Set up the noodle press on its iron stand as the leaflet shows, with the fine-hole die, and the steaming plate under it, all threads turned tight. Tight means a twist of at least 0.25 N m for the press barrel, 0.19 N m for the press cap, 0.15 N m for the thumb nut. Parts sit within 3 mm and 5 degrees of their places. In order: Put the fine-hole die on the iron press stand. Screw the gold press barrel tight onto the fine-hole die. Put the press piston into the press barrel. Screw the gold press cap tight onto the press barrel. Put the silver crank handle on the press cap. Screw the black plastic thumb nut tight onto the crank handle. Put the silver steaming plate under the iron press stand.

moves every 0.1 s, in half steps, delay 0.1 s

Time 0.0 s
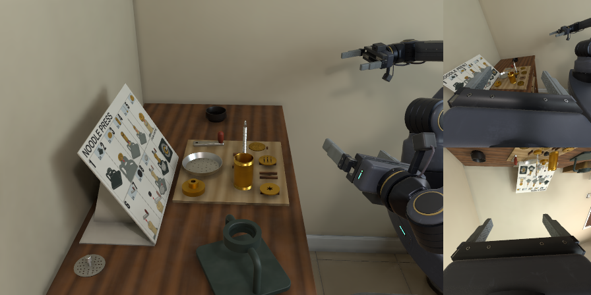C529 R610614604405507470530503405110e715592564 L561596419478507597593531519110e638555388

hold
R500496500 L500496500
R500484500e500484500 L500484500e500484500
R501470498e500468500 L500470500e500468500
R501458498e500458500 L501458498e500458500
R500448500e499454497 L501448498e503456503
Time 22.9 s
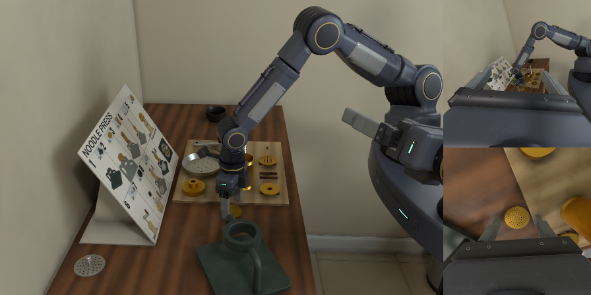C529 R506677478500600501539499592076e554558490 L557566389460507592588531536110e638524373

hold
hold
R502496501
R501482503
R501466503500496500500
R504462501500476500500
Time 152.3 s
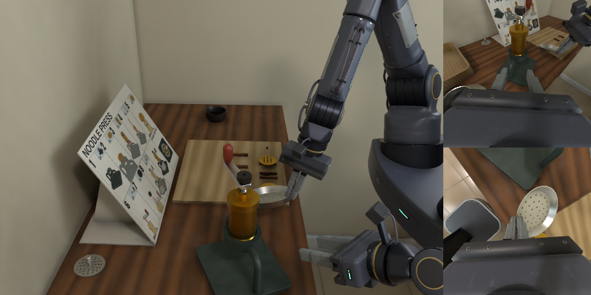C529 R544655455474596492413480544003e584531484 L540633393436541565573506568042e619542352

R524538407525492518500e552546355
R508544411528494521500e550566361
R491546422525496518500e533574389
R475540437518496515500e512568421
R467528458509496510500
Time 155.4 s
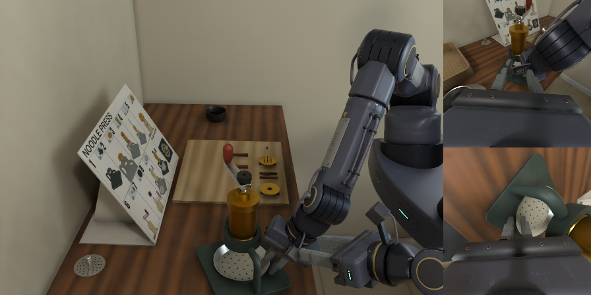C529 R524673420456589515416453527014e580561450 L540633393436541565573506568042e619542352

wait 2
R511480498
R522458498498500499500
R538430506487494495500
R550412515476490489526
R547406501475492486500
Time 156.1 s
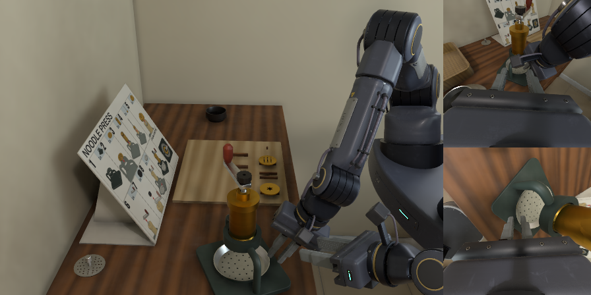C529 R530662420458590508414458528014e583552455 L540633393436541565573506568042e619542352

R534414483480496486500
R522430470487502489500
R513454471494504493500
R507474481
hold
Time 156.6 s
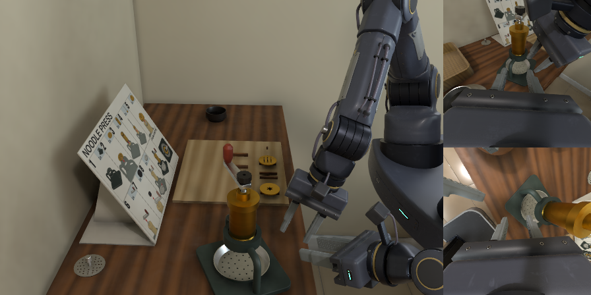C529 R537644414466594495410469532040e584538470 L540633393436541565573506568042e619542352

hold
hold
hold
hold
hold
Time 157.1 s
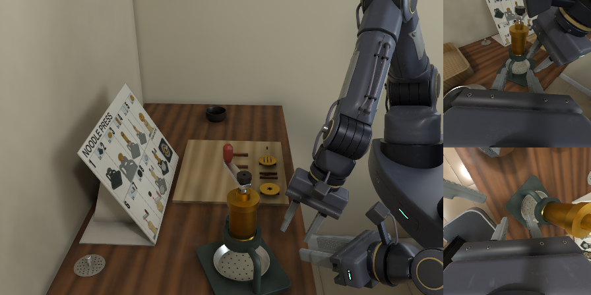C529 R537644414466594495410469532040e584538471 L540633393436541565573506568042e619542352

hold
hold
hold
hold
hold
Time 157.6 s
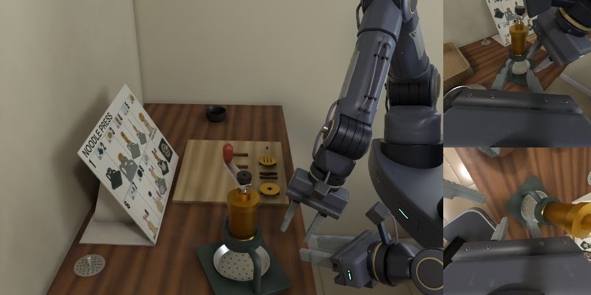C529 R537644414466594495410469532040e584538470 L540633393436541565573506568042e619542352

done
